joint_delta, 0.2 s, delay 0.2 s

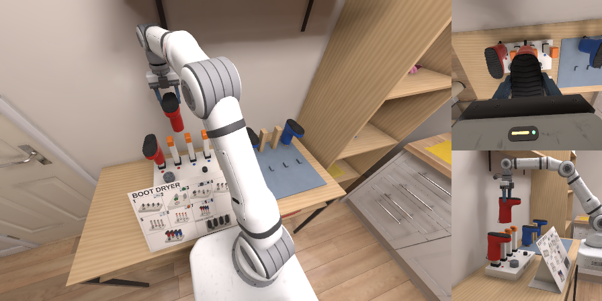R joints -17 31 62 0 88 17, 641 178 456, 0 -1 -100, 0 -100 1, 62. Torso joints 581. Base. Head -17 47. Camera 0 127 792, 65 -20 -73, -29 -96 0

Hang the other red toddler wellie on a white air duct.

R453534500502465546491 B500500500
